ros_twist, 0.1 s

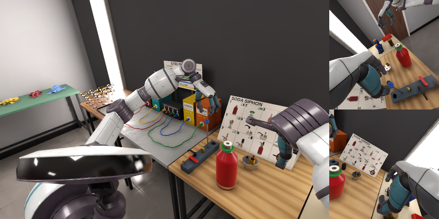R 669 -225 1155, 13 7 -99, 99 1 13, 33, tips 24 22 137, 24 95 139, 9 54 93. L 810 199 1133, 0 -3 -100, -9 100 -2, 40, tips 21 -28 153, 30 -88 155, 6 -88 154. Base. Camera 117 -340 1577, 55 72 -43, 76 -65 -11

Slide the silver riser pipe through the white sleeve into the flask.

right_twist: {linear: {x: 0.000, y: 0.000, z: 0.000}, angular: {x: 0.00, y: 0.00, z: 0.00}}
right_gripper: {position: 0.033}
right_thumb: {thumb_x: 0.000, thumb_y: 0.000, thumb_z: 0.000}
right_index: {index_x: 0.000, index_y: 0.000, index_z: 0.000}
right_middle: {middle_x: 0.000, middle_y: 0.000, middle_z: 0.000}
left_twist: {linear: {x: 0.003, y: -0.001, z: -0.006}, angular: {x: 0.00, y: 0.00, z: 0.00}}
left_gripper: {position: 0.039}
left_thumb: {thumb_x: 0.000, thumb_y: 0.000, thumb_z: 0.000}
left_index: {index_x: 0.000, index_y: 0.000, index_z: 0.000}
left_middle: {middle_x: 0.000, middle_y: 0.000, middle_z: 0.000}
cmd_vel: {linear: {x: 0.000, y: 0.000}, angular: {z: 0.00}}
